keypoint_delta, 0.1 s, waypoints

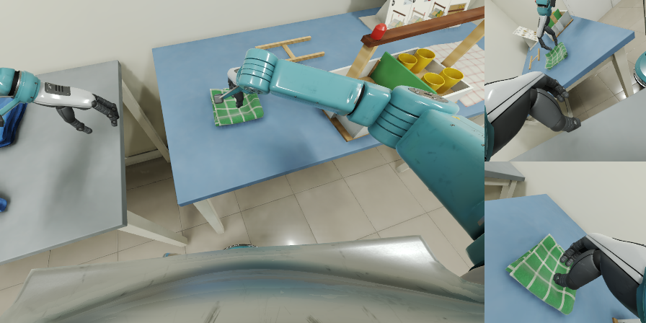R -17 429 450, -3 99 11, -26 -12 96, 27, tips 15 27 124, 21 69 125, 4 71 125. L -389 413 335, -1 100 0, -90 -1 -44, 51, tips 16 -14 125, 21 -79 125, 4 -80 125. Base. Camera 494, 0 88 47, 100 0 0

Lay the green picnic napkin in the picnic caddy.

R505505484498500496500497509t500495500i500502500m500500500 L500500500504501503496500499t500500500m500501500 B500500500
